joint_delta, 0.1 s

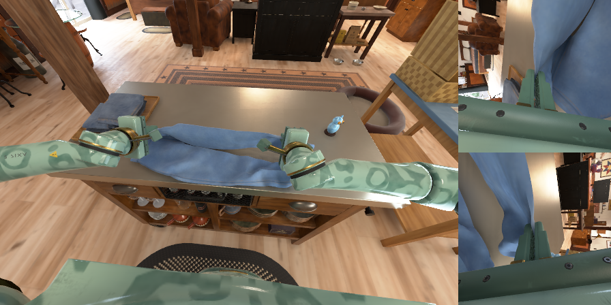R joints 69 40 -90 127 35 -106 34, 508 -131 1023, 88 0 -47, 47 -1 88, 4. L joints 69 73 -87 132 29 -69 13, 501 295 1025, 85 -2 -53, -53 0 -85, 4. Torso joints 369. Base. Head 6 52. Camera 131 8 1405, 62 6 -78, 10 -100 0

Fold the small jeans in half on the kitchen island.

R500500500500500499500498 L500500500500499499501496 B500500500
